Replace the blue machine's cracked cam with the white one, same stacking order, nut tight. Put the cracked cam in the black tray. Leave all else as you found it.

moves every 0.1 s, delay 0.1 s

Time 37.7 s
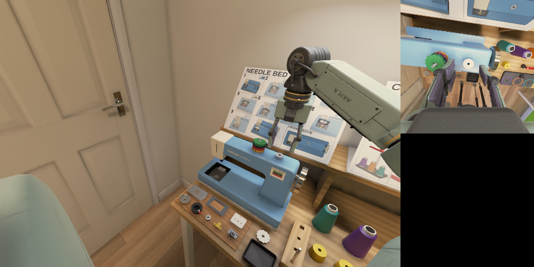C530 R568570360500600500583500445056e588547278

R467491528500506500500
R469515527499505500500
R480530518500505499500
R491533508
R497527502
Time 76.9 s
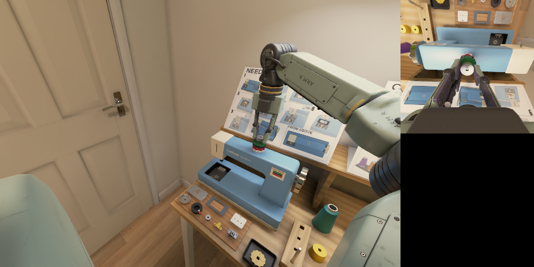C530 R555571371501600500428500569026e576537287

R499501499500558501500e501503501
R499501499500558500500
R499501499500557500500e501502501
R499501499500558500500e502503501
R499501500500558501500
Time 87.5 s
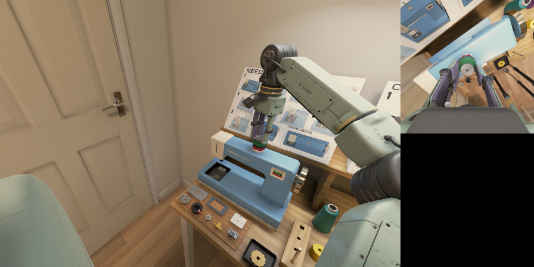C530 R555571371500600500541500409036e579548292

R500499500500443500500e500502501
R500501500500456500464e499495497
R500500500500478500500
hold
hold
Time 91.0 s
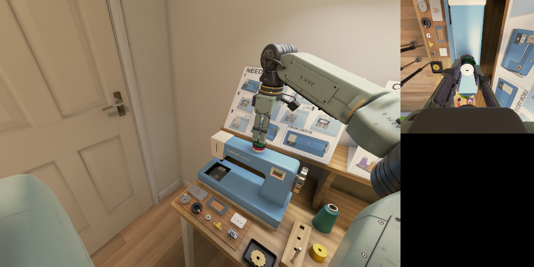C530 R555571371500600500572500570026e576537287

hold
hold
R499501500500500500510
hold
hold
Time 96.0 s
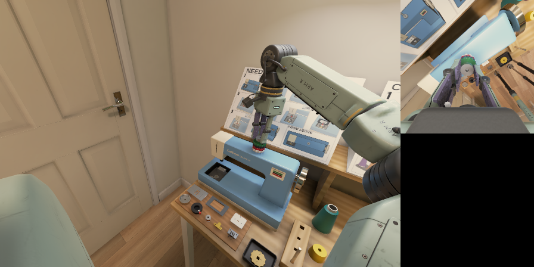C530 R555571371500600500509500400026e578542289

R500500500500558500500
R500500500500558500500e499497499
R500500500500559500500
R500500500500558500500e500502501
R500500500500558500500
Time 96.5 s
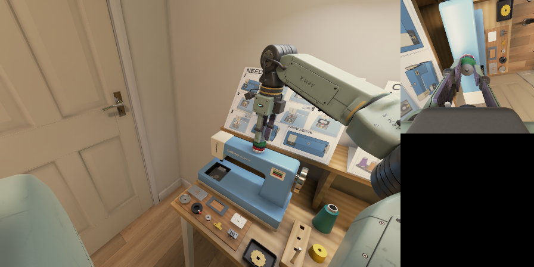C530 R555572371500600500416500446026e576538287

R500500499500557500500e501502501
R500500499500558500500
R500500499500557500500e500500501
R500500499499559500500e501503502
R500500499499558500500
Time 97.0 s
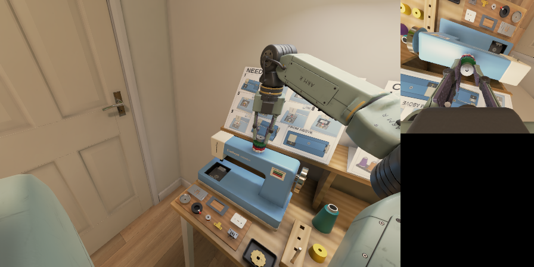C530 R555571371500600500412500548026e576538287

R499500499500558500500e500501501
R499500499500557500500
R499500499500557501500e501502501
R500500499500558501500e501501501
R500500499499554500500e500500500
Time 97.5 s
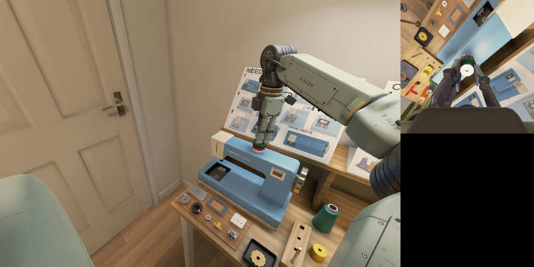C530 R555572371500600500501500600026e576538287

R500500499499536500500
hold
hold
hold
R499500499500518500500
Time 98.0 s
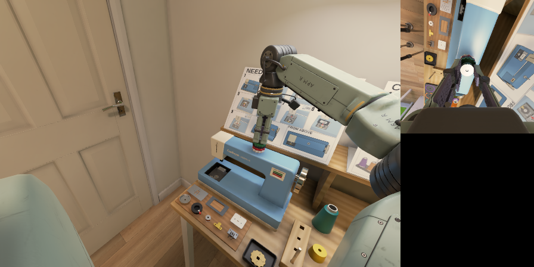C530 R555572371500600500541500591026e576538287

R499500499500533500500
R499500499500525500500
hold
hold
hold
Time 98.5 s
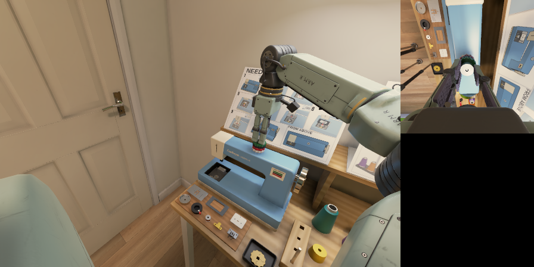C530 R555572371500600500568500573026e575535286

R499500500500500501510
hold
hold
R500500500
R500496500500499500540
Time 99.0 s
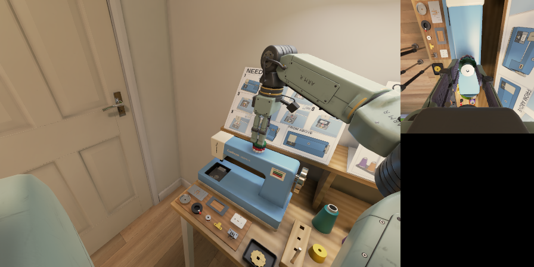C530 R555572371500600500568500573036e576536286

R500488500500499500540
R499477499500500500540
R498467498499500500540e488493506
R492467491500500500540e493496504
R483475480500500499540e502497494
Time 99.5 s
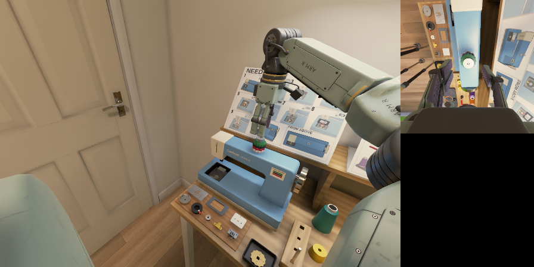C530 R554560370499600500568501574068e572533287

R477484471500500499540e508497487
R474492468499500500539e509497484
R477497472e508498486
R482499479e506499490
R489500488e503500494
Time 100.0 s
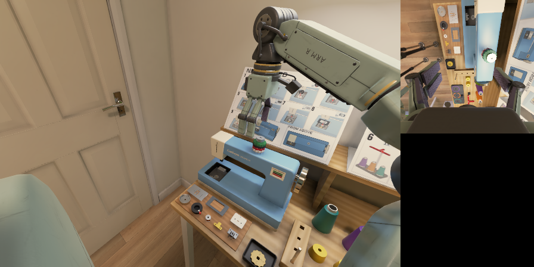C530 R542554355500600500568500574112e575531281

R496500495e501501498
hold
R500501500
R500501500500500500500
hold
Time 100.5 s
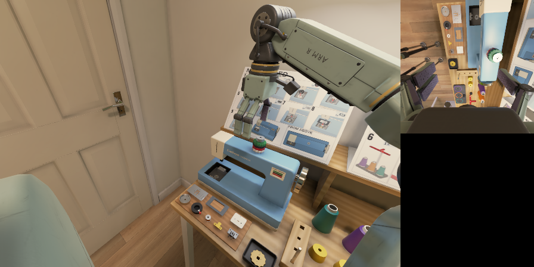C530 R540554353500600500568500574120e576531280

hold
hold
hold
hold
hold
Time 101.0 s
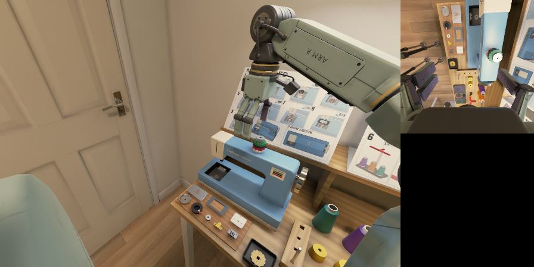C530 R540554353500600500568500574120e576531280

hold
hold
hold
hold
hold
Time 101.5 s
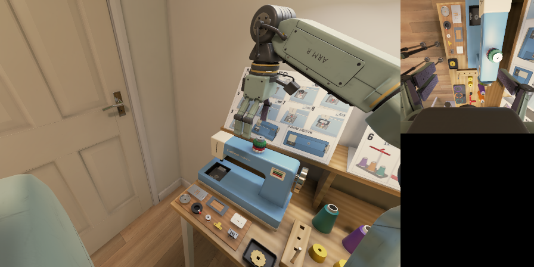C530 R540554353500600500568500574120e576531280

done
